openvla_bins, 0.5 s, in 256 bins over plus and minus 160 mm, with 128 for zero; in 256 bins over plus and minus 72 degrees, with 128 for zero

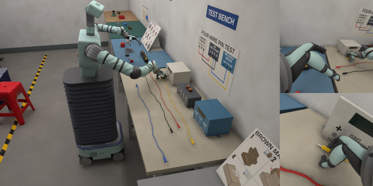R 187 -126 1908, -6 65 76, 99 -5 12, 16, tips 14 21 91, 14 64 90, 5 37 63. L -47 -459 2003, 27 91 -31, -94 18 -28, 81, tips 13 10 103, 18 -89 104, 3 -90 105. Base. Camera 1709, -1 -85 -52

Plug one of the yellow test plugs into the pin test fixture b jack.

128 128 128 128 128 128 0 129 138 124 130 114 124 128 128 124 128 128 128 128 128 128 255 128 128 128 128 128 128 128 128 128 128 128 128
